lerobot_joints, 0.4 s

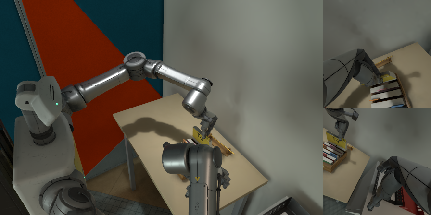R joints 56 80 -17 123 -100 97 -129, 492 -289 289, 0 0 -100, 100 0 0, 104, tips 9 -10 133, 25 112 135, 7 113 135, -11 113 131. L joints 98 35 -79 77 -107 83 -94, 685 -9 186, -9 -10 -99, -93 -34 12, 0, tips 16 -34 136, 20 -45 132, 7 -49 68, -11 -46 60. Torso joints 614. Base. Camera 176 -664 995, 31 71 -63, 92 -39 1
{"right_j1.pos": 56.4, "right_j2.pos": 80.0, "right_j3.pos": -17.0, "right_j4.pos": 122.9, "right_j5.pos": -99.9, "right_j6.pos": 97.4, "right_j7.pos": -128.9, "right_grip.pos": 100, "right_thumb_x.pos": 8.8, "right_thumb_y.pos": -10.0, "right_thumb_z.pos": 133.1, "right_index_x.pos": 24.9, "right_index_y.pos": 112.2, "right_index_z.pos": 134.9, "right_middle_x.pos": 6.5, "right_middle_y.pos": 112.7, "right_middle_z.pos": 135.3, "right_ring_x.pos": -11.4, "right_ring_y.pos": 113.1, "right_ring_z.pos": 131.3, "left_j1.pos": 98.5, "left_j2.pos": 34.7, "left_j3.pos": -78.9, "left_j4.pos": 77.4, "left_j5.pos": -106.7, "left_j6.pos": 83.1, "left_j7.pos": -94.3, "left_grip.pos": 0, "left_thumb_x.pos": 15.7, "left_thumb_y.pos": -34.4, "left_thumb_z.pos": 136.0, "left_index_x.pos": 19.7, "left_index_y.pos": -45.5, "left_index_z.pos": 132.1, "left_middle_x.pos": 6.6, "left_middle_y.pos": -48.8, "left_middle_z.pos": 67.6, "left_ring_x.pos": -10.8, "left_ring_y.pos": -46.2, "left_ring_z.pos": 60.0, "t1.pos": 613.6, "forward.pos": 0.0, "left.pos": 0.0, "turn_left.pos": 0.0}

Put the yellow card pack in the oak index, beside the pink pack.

{"right_j1.pos": 56.3, "right_j2.pos": 80.0, "right_j3.pos": -16.9, "right_j4.pos": 123.0, "right_j5.pos": -99.9, "right_j6.pos": 97.4, "right_j7.pos": -128.9, "right_grip.pos": 100, "right_thumb_x.pos": 8.8, "right_thumb_y.pos": -9.9, "right_thumb_z.pos": 133.1, "right_index_x.pos": 24.9, "right_index_y.pos": 112.2, "right_index_z.pos": 134.9, "right_middle_x.pos": 6.5, "right_middle_y.pos": 112.7, "right_middle_z.pos": 135.4, "right_ring_x.pos": -11.4, "right_ring_y.pos": 113.0, "right_ring_z.pos": 131.4, "left_j1.pos": 98.2, "left_j2.pos": 34.2, "left_j3.pos": -78.6, "left_j4.pos": 75.5, "left_j5.pos": -105.4, "left_j6.pos": 83.8, "left_j7.pos": -94.6, "left_grip.pos": 0, "left_thumb_x.pos": 20.7, "left_thumb_y.pos": -75.2, "left_thumb_z.pos": 118.0, "left_index_x.pos": 24.8, "left_index_y.pos": -22.6, "left_index_z.pos": 117.5, "left_middle_x.pos": 6.6, "left_middle_y.pos": -48.4, "left_middle_z.pos": 67.9, "left_ring_x.pos": -10.8, "left_ring_y.pos": -46.1, "left_ring_z.pos": 60.4, "t1.pos": 613.7, "forward.pos": 0.2, "left.pos": -0.1, "turn_left.pos": 0.0}
